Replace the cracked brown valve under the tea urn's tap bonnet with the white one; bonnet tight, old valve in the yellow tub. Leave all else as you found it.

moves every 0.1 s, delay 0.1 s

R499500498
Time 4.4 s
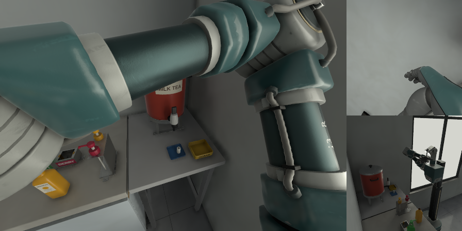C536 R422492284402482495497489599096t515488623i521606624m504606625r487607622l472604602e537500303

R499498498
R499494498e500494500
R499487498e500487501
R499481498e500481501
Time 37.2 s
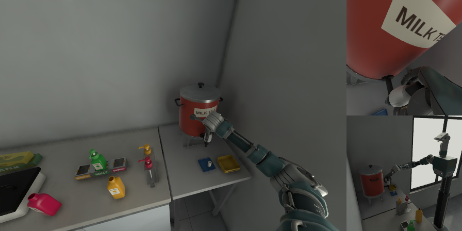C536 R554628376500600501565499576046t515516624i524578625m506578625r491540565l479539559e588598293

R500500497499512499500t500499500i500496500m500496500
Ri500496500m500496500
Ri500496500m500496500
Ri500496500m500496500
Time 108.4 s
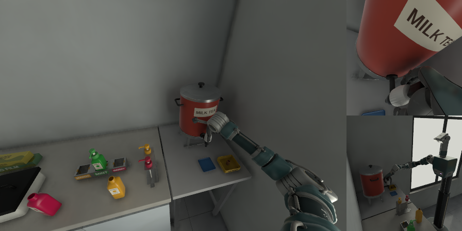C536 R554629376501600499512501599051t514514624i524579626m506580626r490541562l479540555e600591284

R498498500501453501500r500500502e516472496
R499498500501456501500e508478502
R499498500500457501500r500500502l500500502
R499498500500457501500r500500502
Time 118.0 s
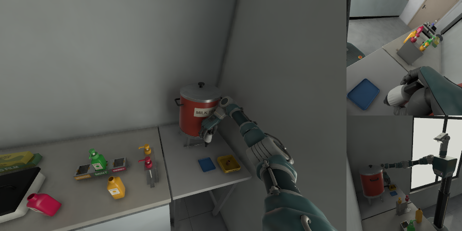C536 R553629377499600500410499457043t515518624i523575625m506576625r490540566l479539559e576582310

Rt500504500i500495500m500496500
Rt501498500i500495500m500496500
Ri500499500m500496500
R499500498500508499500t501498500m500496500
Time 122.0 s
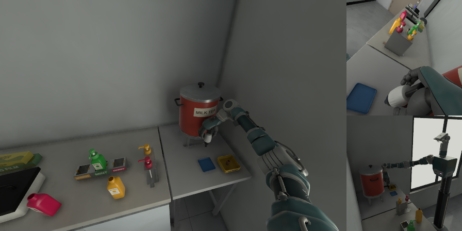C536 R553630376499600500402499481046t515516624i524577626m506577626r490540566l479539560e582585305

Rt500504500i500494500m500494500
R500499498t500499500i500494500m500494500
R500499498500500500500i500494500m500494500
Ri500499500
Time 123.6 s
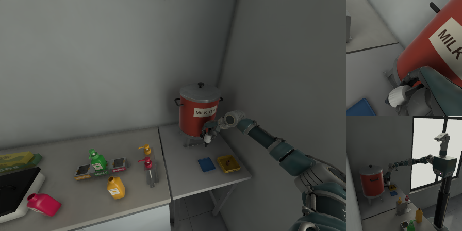C536 R554629376500600500455500589032t511522624i525569626m507568625r490541559l478540553e604585282

R498500496499546500500
R498500496499551499500t510541483m498478490r500501499l500501499
R498500496500552499500
R498500497500544499500
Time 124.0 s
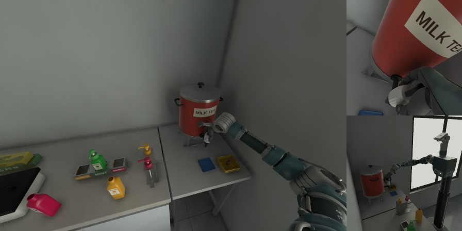C536 R554630376500600500525500597032t513522624i525569626m506568625r490542556l478542551e597592287

R498500497500535499500
R498500498500528499500
R499499498499523500500t512541483i496476492r500501500
R499499497499521500500
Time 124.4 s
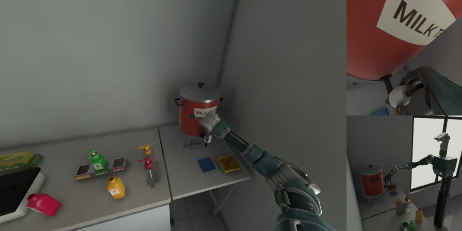C536 R554630376500600501567499574031t510522624i525569626m505568625r490542556l478542551e588598293

R499499497499518499500
R499499497499511499500t515542483
hold
hold
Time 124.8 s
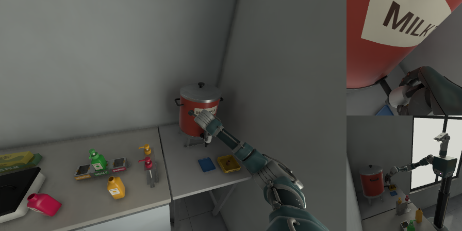C536 R554630376500600500580500560031t510522624i524569626m506568625r490543556l478542551e584599295

R499499498500500500500t516542482
hold
hold
hold
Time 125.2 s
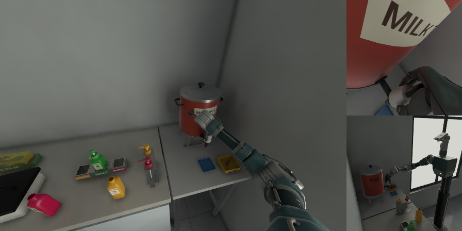C536 R554630376500600501580500561031t511522624i524569626m506568625r490543556l478542551e584599295

R499499499500500500500t517542481i496476491
hold
hold
hold
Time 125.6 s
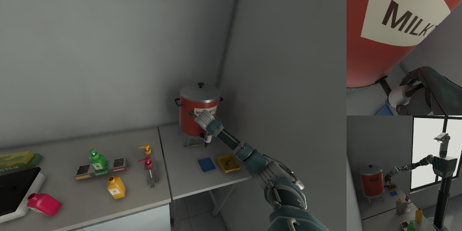C536 R554630376500600501579500562032t512522624i524569626m505568625r490543556l478542551e584599295

R499499498t514537486i497479493m500482492
R499499498499502500500t507516497i499491498m500492498
Rt500499500i500501500m499500500
Rt500499500m499501500
Rt501499500i499502500m500502500
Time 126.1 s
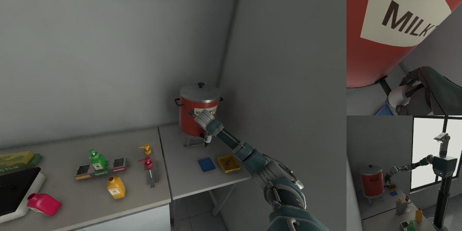C536 R554630376500600500579500561035t511520624i524570626m505569626r490543556l478542551e584599295

R499500498500500499500t501498500i500502500
R499500498500493499500t501496500i500504500m500504500
R499499498500482500500t502492499i500509499m500510499r500500503l500500503
R499499499500469501500t502494500m501511499r500498506l501498505
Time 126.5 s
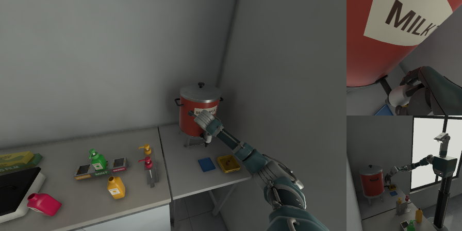C536 R554630376501600500574500567041t512517624i524574626m505573626r490543556l478542551e587598294

R500499499500459501500t502498501i500504500m501506500r500498504l501497506
R499499499501455500500m501501500r500498505l500498503
R499499499501455500500t501505500i500497500m500497500r500499505l500499504
R498498499501463501500t501507500i500495500m500495500
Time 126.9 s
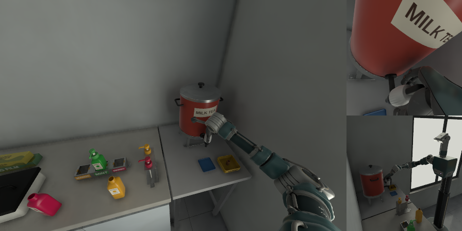C536 R554630376501600500523500597052t514513625i524580626m506580625r490541562l478539557e599592285

R499498500501474501500i500495500m500495500e513485492
R499499499500486500500i500495500m500495500
R499498499500495500500t500504500i500495500m500495500
Rt500504500i500495500m500495500
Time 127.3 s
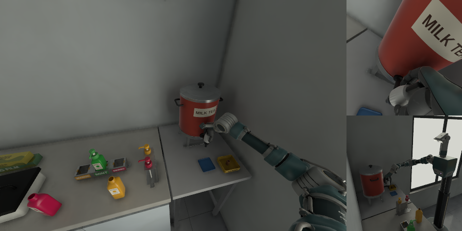C536 R554630376501600500490500600040t515519625i524574625m506575625r490541566l478539559e602588283

Rt500499500i500495500m500495500
Rt500501500i500499500m500499500
Rt501518496i499492498m500493497r500500499l501500499
R499500498500502500500t503535489i498485496m499486495r500500497l501500497
R499499498500512500500t505544482i497479493m499480492
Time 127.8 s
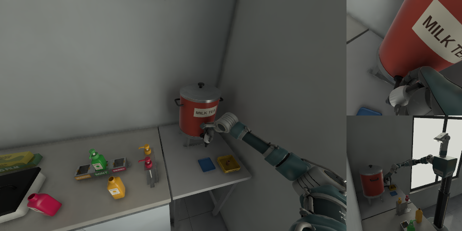C536 R554630376500600500491500600034t514521624i524571625m506571625r490541565l479539558e602588283

R500499498500522500500r500500497
R500499499500524500500t507542482i497477493m499478491r500500497l501500498
R501499499500522500500t510542482i497478493l501501498
R502499498500520499500t514542482i497480494m499477491r500500497l500501498
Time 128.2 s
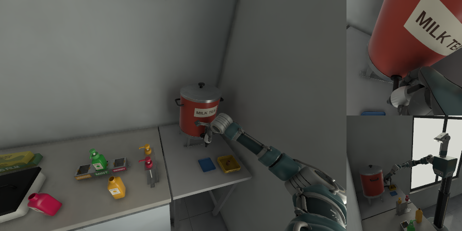C536 R554630376499600500522500597032t506523623i525568625m506572625r490540561l479539555e599592285

R503499498500517499500t517542482r500500497l500500498
R503499498500511499500
Rt520541482m499476490r500501497l500500498
Rt522542482i495481493l500501498
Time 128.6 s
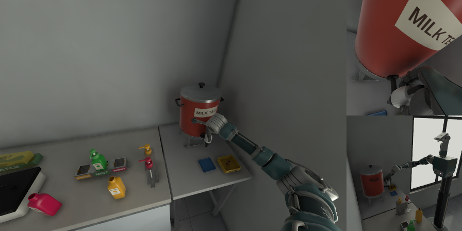C536 R554630376500600501536499593030t504524623i526567625m506572625r491540558l479540553e597594287

hold
R500499498500500500500t523542481i495480493r499501499l500501499
hold
Rt524542481r499501499l500501499
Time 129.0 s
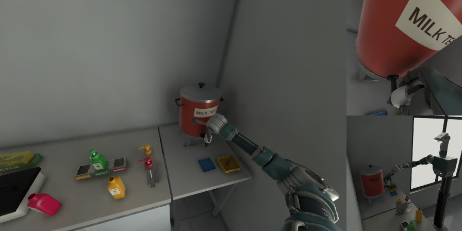C536 R553630376499600501534499594030t505524623i526568625m505572625r490542557l478541551e597594287

hold
R499499498500500500500
Rt523542480i495479492r500501500
hold
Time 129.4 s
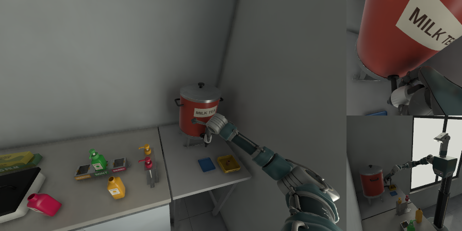C536 R553630376499600501532499595031t508524623i526568625m505572625r490542556l478542551e597594287

hold
R499499498500500500500
hold
Rt520542480i494478492
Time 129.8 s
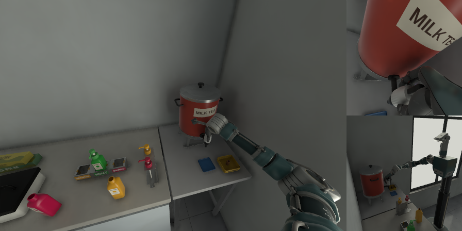C536 R553630376499600501531499595031t510524624i526568625m505572625r490543556l478542551e597593286

hold
hold
R501499498t513525492i497487496m501486495
R503499498499502499500t501503500i501499500m501498500
R503499498499500499500t500499500i501501500m500501500
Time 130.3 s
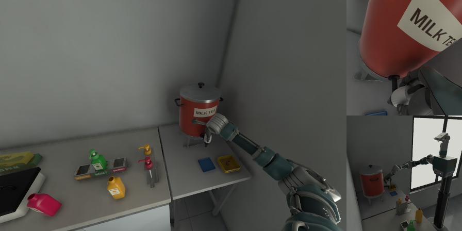C536 R553630376499600501530499595032t511523624i525569625m505572625r490543556l478542551e597593286

R503499498500497499500t500499500i500501500m500501500
R502499498500496499500t500499500i500502500m500502500
R501498499500496500500t500498500i500502500m500502500
R500490499t501491500i499507500m500507500r500499502l500499501
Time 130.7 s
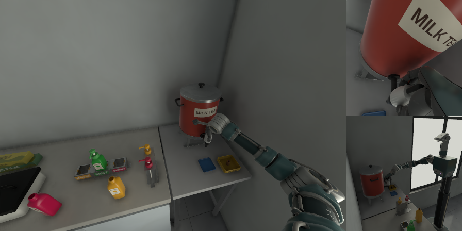C536 R554630376500600500526500597037t511521624i526572626m505574626r490543556l478542551e598592286

R499480499500499500500t503488500i499513500m501512500r500499504l501498505
R498468499t503488500i498515499m501513500r500497505l500499504
R499461498t503494500i498508500m501507500r500499506l500499503
R500456496500501500500i499502500m501501500r500500504l501498503
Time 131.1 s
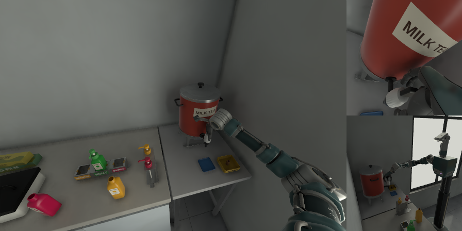C536 R554620376500600500524500597062t513509624i525586625m506587626r490541561l478540555e598589288

R502455491501502502500i500498500m500498499r500501503l501498503
R507466476502504507500m500498500r500500502
R512479462504507512500i500499500l500500502
R513487458504507513500r500499501e539462455
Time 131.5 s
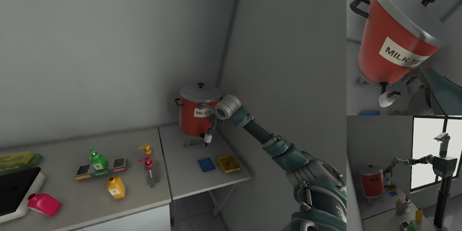C536 R556604369493600503529499596062t515508624i524585625m506586625r490541565l479538558e607581281

R511489462503506512500r500499501e536439455
R507492472502505509500l500501501
R502494481502504506500r500500501
R499497490501502504500
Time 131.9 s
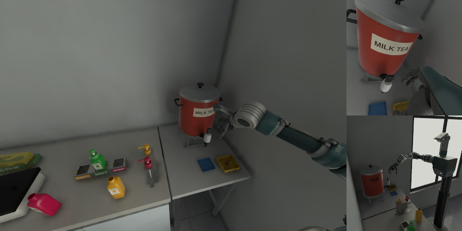C536 R559600356478597510537499593062t515508624i524585625m506586626r490540566l478539559e617551266

R499499496
hold
hold
hold
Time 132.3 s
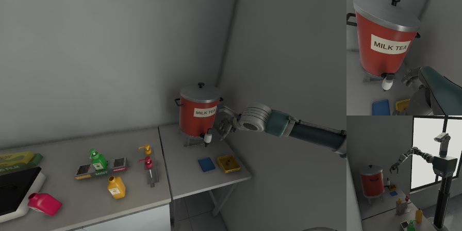C536 R559600354476596510538500592062t515508624i524585625m506586626r490540566l478539560e617546264

hold
hold
R499498499
hold
hold
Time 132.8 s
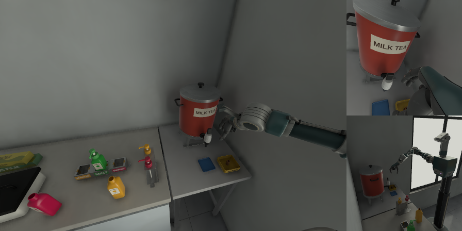C536 R560599354476597510538500592062t515508624i524585625m506586626r490540566l478539560e617545264

hold
hold
hold
hold
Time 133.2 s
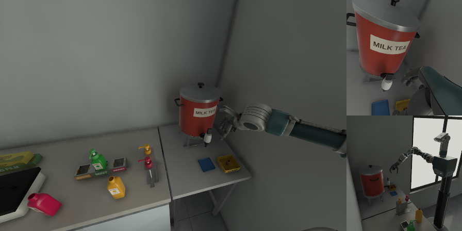C536 R560599354476597510538500592062t515508624i524585625m506586626r490540566l478539560e617545264

hold
hold
hold
hold
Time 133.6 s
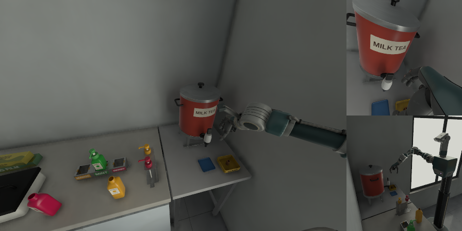C536 R560599354476597510538500592062t515508624i524585625m506586626r490540566l478539560e617545264

done
